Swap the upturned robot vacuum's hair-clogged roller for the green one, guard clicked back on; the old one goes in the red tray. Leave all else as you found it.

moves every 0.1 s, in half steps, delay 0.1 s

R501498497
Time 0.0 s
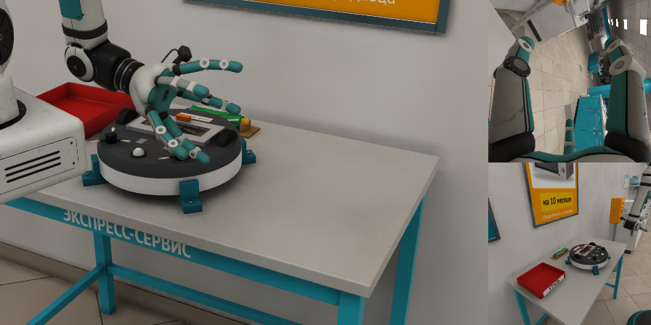C527 R487610510586525456461479411158t500410647i585472647m553573647r447573647l415472647e427496508

Ri502499499l498499499
Ri510497495l490497495
Ri519494489l481494489
Ri518494489l482494489
Ri516495489l484495489
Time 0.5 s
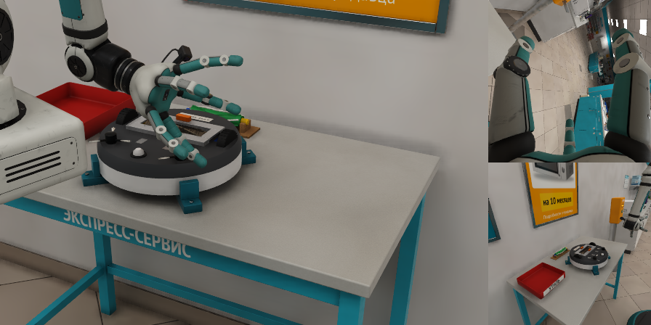C527 R487610510586525456461479411158t500410647i601467638m553573647r447573647l399467638e427496508

Ri512496491l488496491
hold
hold
hold
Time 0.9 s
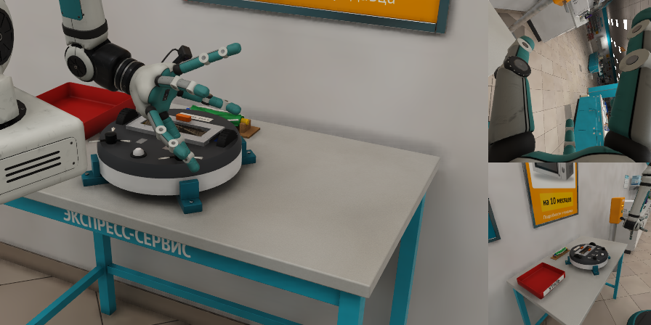C527 R487610510586525456461479411158t500410647i612463630m553573647r447573647l388463630e427496508

B501503500
B503511500
B506522500
B509533500
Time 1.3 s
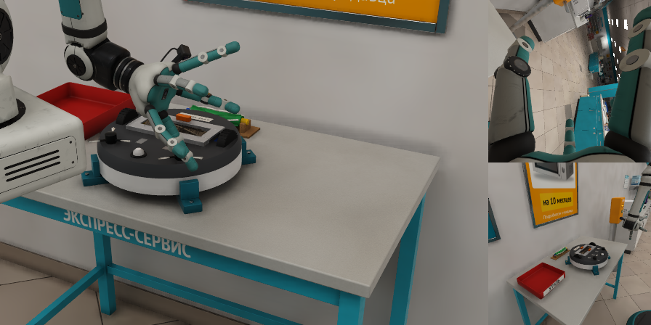C527 R486610512586525456461479411158t500410647i613463629m553573647r447573647l387463629e426496510

B511543500
R496500502 B513551500
B515557500
B516561499
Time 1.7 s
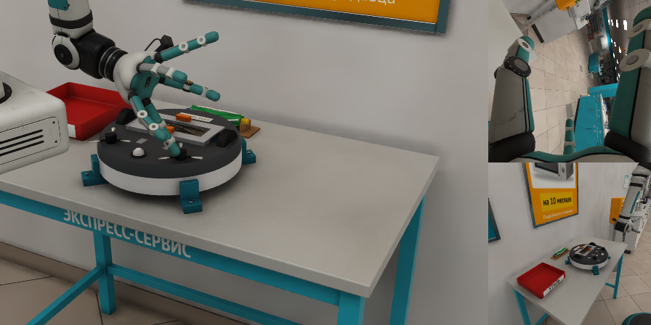C527 R476610529586525456461479411158t500410647i613463629m553573647r447573647l387463629e417497525

B517564499
B517565500
B517564500
B516561500
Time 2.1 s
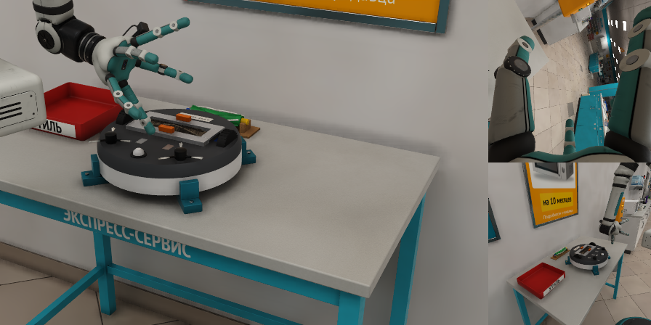C527 R461610554586525456460479411158t500410647i613463629m553573647r447573647l387463629e403497549

B515556500
B513549500
B511540499
B508531500
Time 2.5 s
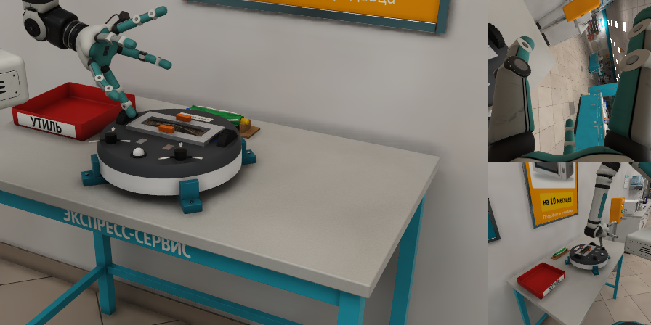C527 R448610576586525456460479411158t500410647i613463629m553573647r447573647l387463629e388496574

B505520500
B502509500
hold
hold
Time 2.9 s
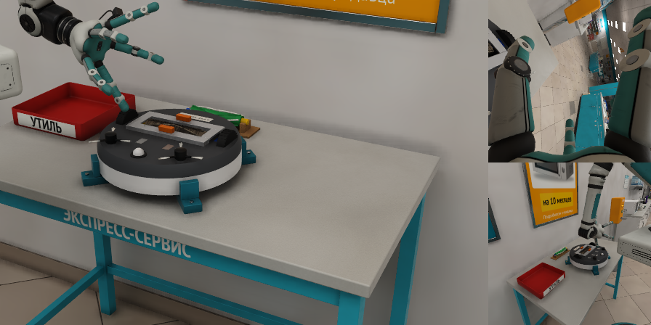C527 R445610581586525456460479411158t500410647i613463629m553573647r447573647l387463629e385496579

hold
hold
R499502503513504500500t500501500m499499500r501499500
R505504504529506499500t500505500m497496500r503496500
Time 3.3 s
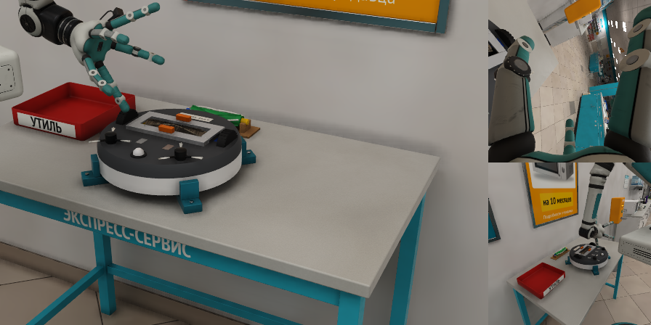C527 R446610580586526456460480411158t500410647i613463629m553573647r447573647l387463629e385497579

R510506506545512500500t500508500m496494500r504494500
R511508508555516501500t500510500m495493500r505493500
R513510512559520501500t500510500m494492500r506492500
R511510512561522500500t500508500m494492500r506492500
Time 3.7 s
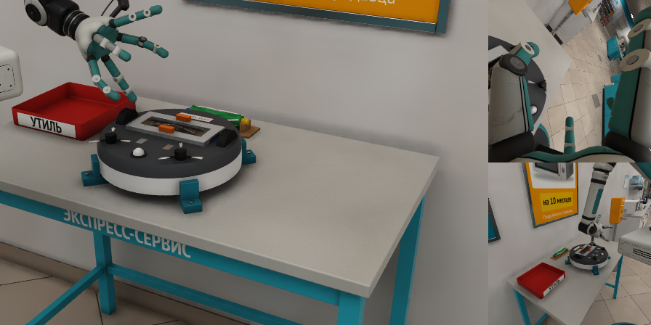C527 R448613583581542459450515415141t500422647i613463629m546564647r454564647l387463629e387491573

R511510512560526503500t500506500m494491500r506491500
R510510511558528504500t500505500m494491500r506491500
R513510512556530505500t500506500m494491500r506491500
R513510512556532505500t500506500m494492500r506492500
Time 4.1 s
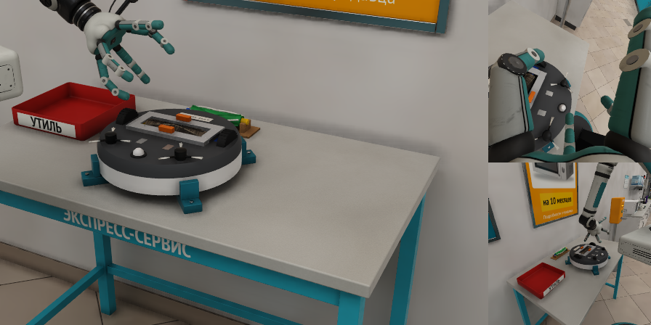C527 R449615586573558465436543437121t500429647i613463629m540554647r460554647l387463629e389487567

R511512512555534506500t500507500m497497500r503497500
R511512512551536508500t500508500m498497500r502497500
R513510512549538509500t500499500m498497500r502497500
R513510512548540511500t500512499i498501502m490487498r510487498l502501502
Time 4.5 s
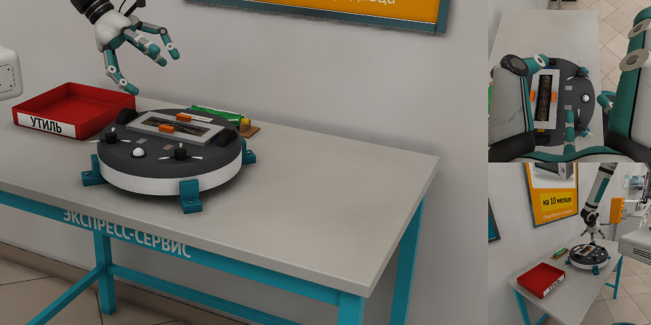C527 R452619590562574473422557476106t500438647i613463629m536549647r464549647l387463629e391484561

R513512512547542512500t500499500i500501500m499499500r501499500l500501500
R513510512545544513500t500502500i500500499l500500499
R513510512543546514500t500501500i501499499m503504500r497504500l499499499
R513512512541548515500t500502500i501499499m502503500r498503500l499499499
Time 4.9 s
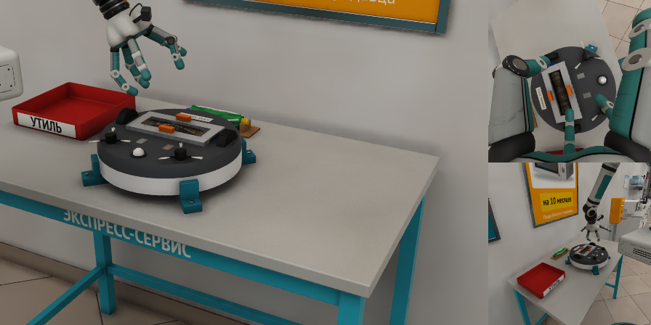C527 R454622593548586483417551521099t500440647i612464630m533546647r467546647l388464630e395483557

R513512512538548517500
R513512512537550519500t500499500
R512512510535550520500i501500499l499500499
R512512510532552519500
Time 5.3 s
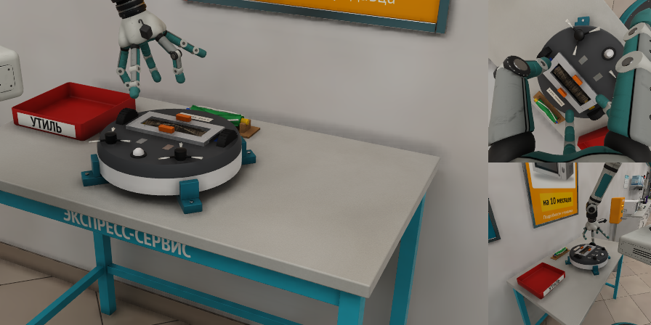C527 R456625597532595494427529562101t500441647i611464631m534547647r466547647l389464631e399483554

R513512512529552521500
R511512512525554523500
R512514514520556521500
R512514514516558519500
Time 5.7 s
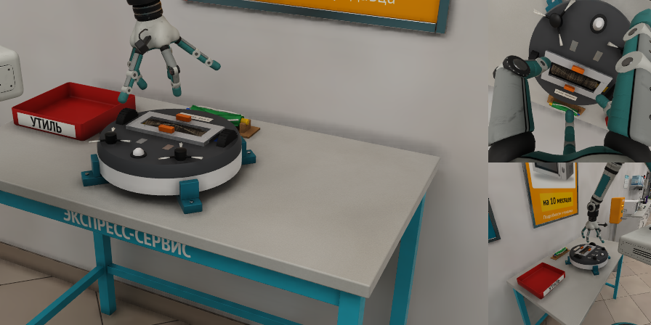C527 R458628600516599504456504590101t500441647i611464631m534547647r466547647l389464631e405485553

R511514512513560516500
R511512512508560516500
R512514514505560513500
R513514516500562509500
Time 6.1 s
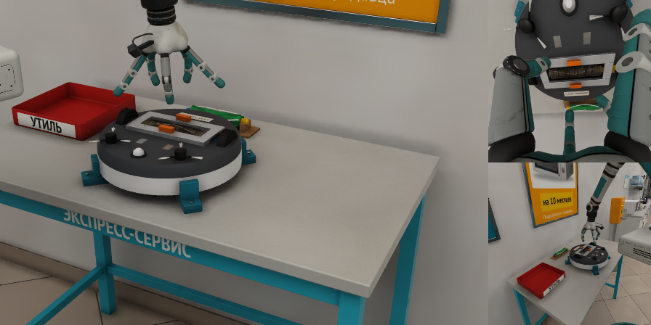C527 R461631604507600506499494600101t500441647i611464631m534547647r466547647l389464631e410488555

R513514516497562508500
R510514515497562508500
R510514515496560506500
R510514515498558505500
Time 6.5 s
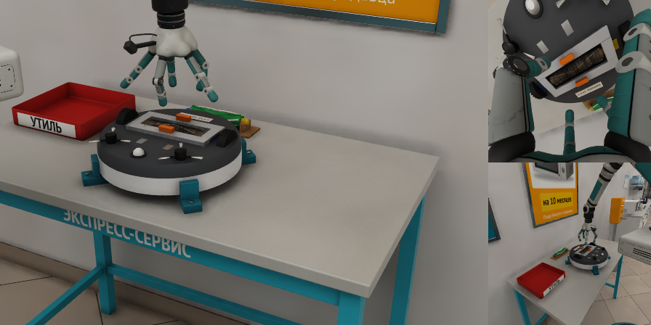C527 R463635608502600502544497590101t500441647i611464631m534547647r466547647l389464631e414493559

R508512512497546504500
R507506505497532504500
R503502501498516501500
hold
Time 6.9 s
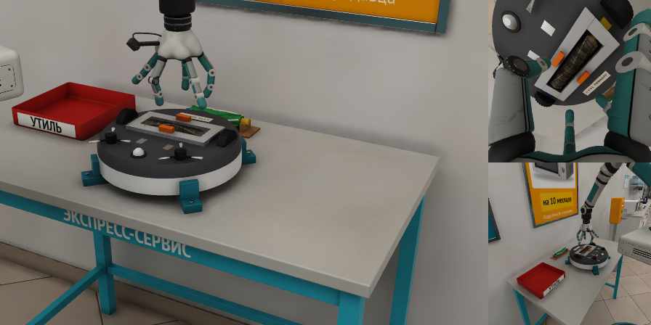C527 R465637610500600500569500572101t500441647i611464631m534547647r466547647l389464631e417497563

R499498498502500499500
hold
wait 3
R500498496
R499496494
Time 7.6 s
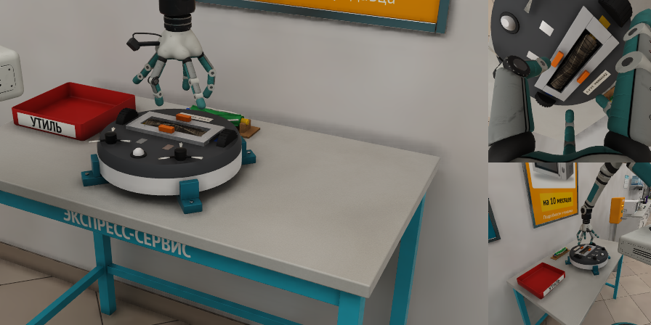C527 R465637610500600500570500572101t500441647i611464631m534547647r466547647l389464631e417498563

R499496494
hold
hold
R500516496
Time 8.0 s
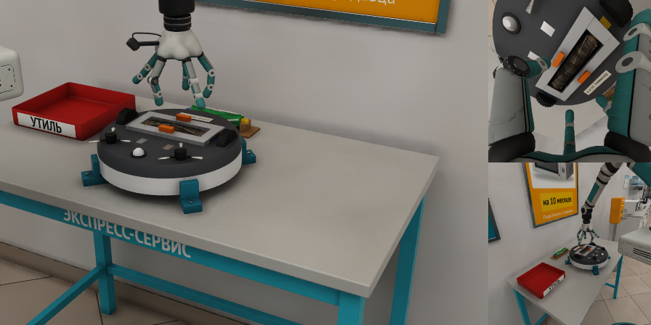C527 R465637610500600500570500572101t500441647i611464631m534547647r466547647l389464631e417497562

R501534493
R503554492
R503560492
R501552493
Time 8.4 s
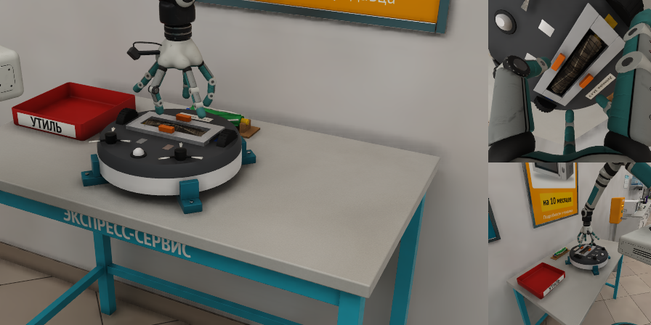C527 R465646609500600500570500572101t500441647i611464631m534547647r466547647l389464631e421503566

R499536494
R500526496
R500520496
R501512497
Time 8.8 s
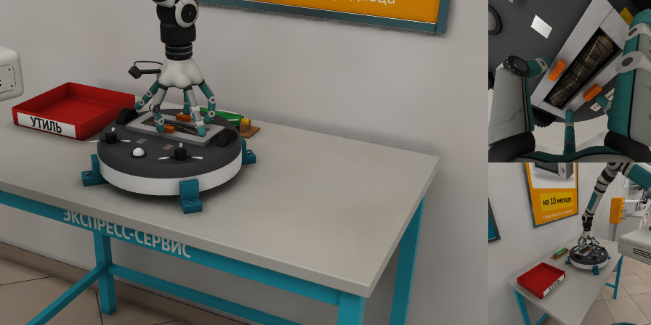C527 R465653608500600500570500572101t500441647i611464631m534547647r466547647l389464631e423507567

R498506496
R498504496499500503500
R498504496r499501501
Rr499501501
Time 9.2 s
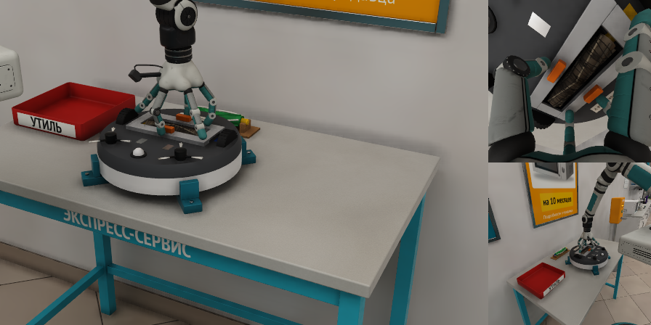C527 R465654609501600500570499572101t500441647i611464631m534547647r466547646l389464631e423507568

Rt500502500i502499498m499499500r501499501l498499498
R497498495t500505500m497496500r502497501
R497494495t500508499i501500499m496494499r505494500l499500499
R498494496t500520496i498501502m489485497r512484497l502501502
Rt500533489i495502504m482475492r519474491l505502504
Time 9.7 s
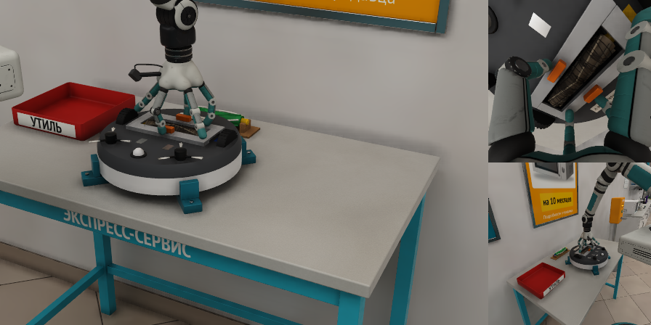C527 R465654608501600500570499572094t500446647i612464630m532544647r467545647l388464630e423507568

Rt500537486i493502506m479470489r519473489l507502506
Ri494502505m480469488r513483492l506502505
Rt500538484i494502505m478462485r508489496l506502505
Rr504495500
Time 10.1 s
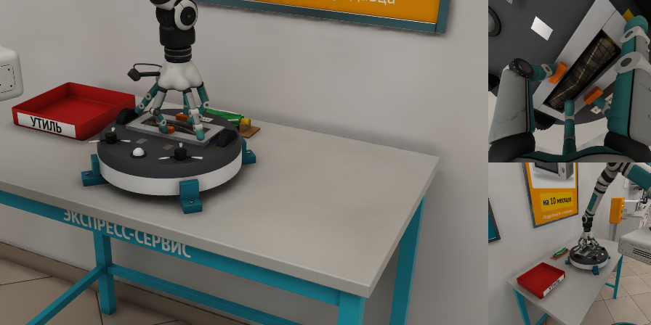C527 R464654608500600500569500572064t500453645i605466636m529546646r489516636l395466636e423507568

Ri496501503r501498501l504501503
Rm479460485
R505492502
R505480502
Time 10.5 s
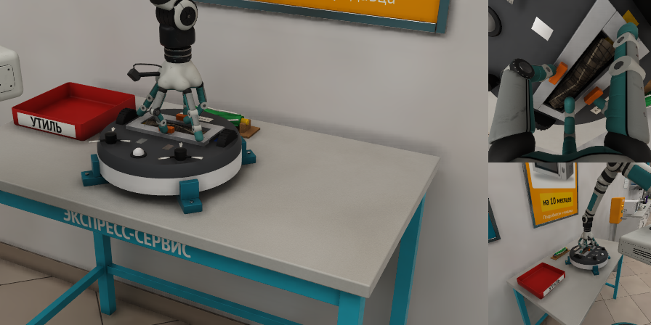C527 R464654608500600500569500572061t500454645i600467640m529546646r491513637l400467640e423507568

R505464502
R508454498502502499500
R512452492503502496500t500533486m481455484
R525444483508500489500
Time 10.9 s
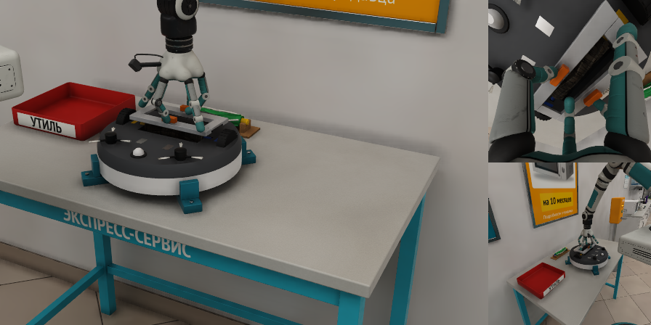C527 R466647608500600501569499572061t500457645i600467640m526551646r491513637l400467640e422504566

R544434476514500484500t500532486m483453483
R566438462513500482500
R582452454510500484500
R592470451506500486500m484453483
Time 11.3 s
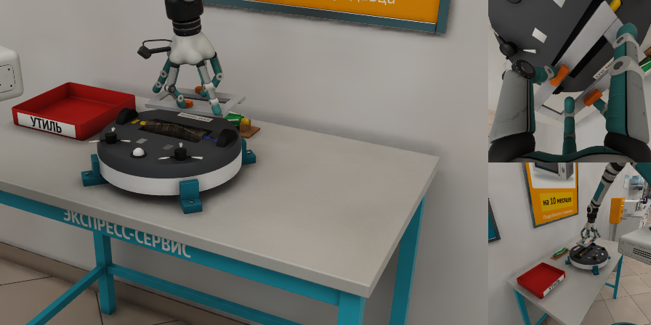C527 R477635602512599509569486571061t500457645i600467640m526550647r491513637l400467640e419495557

R597480453504502487500
R598488450503502487500
R598492450501500488500
R597494448501500488500t500533485m484453483
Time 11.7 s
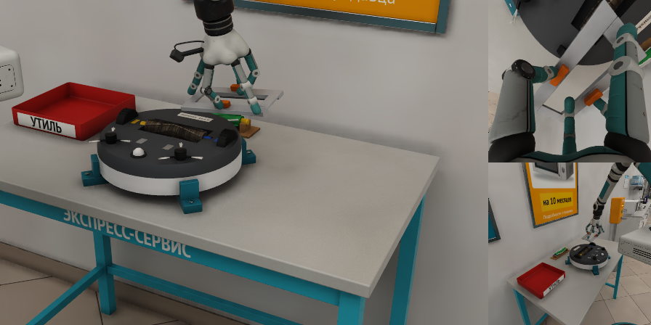C527 R498631593521597512567477570061t500457645i600467640m527550647r491513637l400467640e424495550

R597498448499500489500
R598502450500502491500
R596508451499502494500
R593520453498500496500
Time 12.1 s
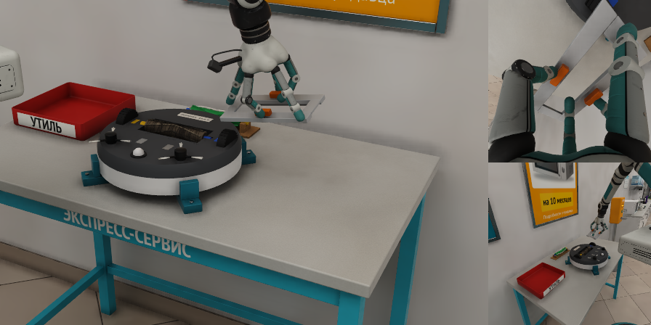C527 R522632581527596511566473570061t500457645i600467640m528550647r491513637l400467640e436503544

R589534455496500500500m485453483
R577556461494500505500
R561576469493500513500
R536594482492502520500
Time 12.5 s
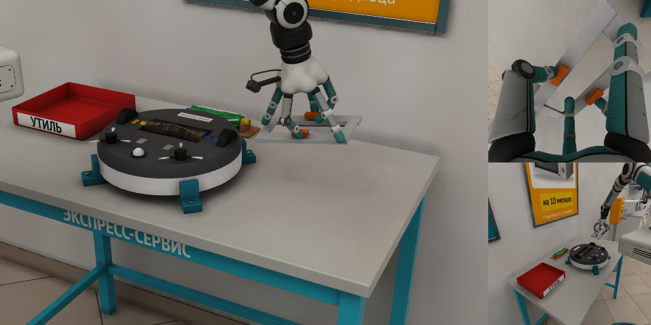C527 R537641573524597508567478571061t500457645i600467640m530549647r491513637l400467640e445515542

R514602493491502522500
R502600499491500522500
R501590502493500522500
R500572500495500516500
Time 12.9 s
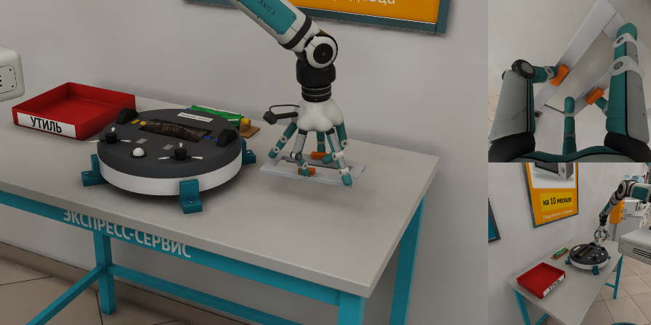C527 R541663571506600502569494572061t500457645i600467640m531549647r491513637l400467640e454541544

R497552499498500510500
R497534499
R497526499
R500516500
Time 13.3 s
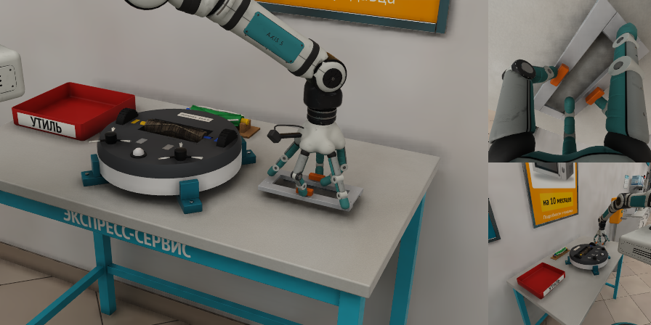C527 R540674571499600500570500572061t500457645i600467640m531549647r491513637l400467640e456559544

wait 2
Rt500528489m482460487
Rt500512497m492483498
Rt500499500m500500501
hold
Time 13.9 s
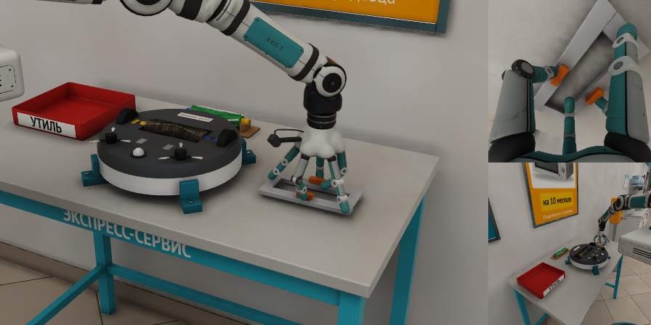C527 R541676572500600501570500572062t500456645i600467640m531549647r491513637l400467640e456562544

Rm501500500r499501500
R497500499498500501500t500500499r499502501
Rt500499500m501501500r498503501
Rt500494500i503499498m504503499r494509503l497499498
Rt500488501i506498495m508506499r487518507l494498495
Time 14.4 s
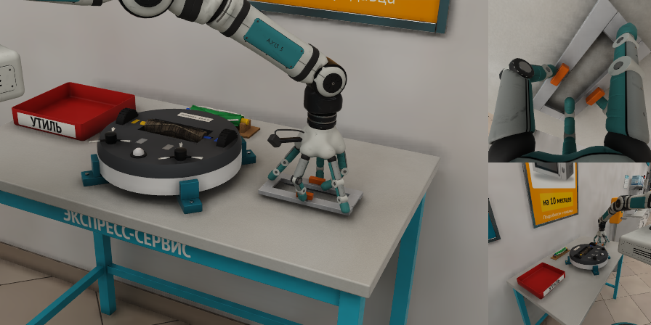C527 R541676571500600500570500572067t500454645i600467640m532551647r490514637l400467640e456563544

Rt500487501i508497493m509507499r483524507l492497493
Rt500493501i507498494m505504500r483523506l493498494
Rm502500500r487517503
R497494499m499498500r493510501
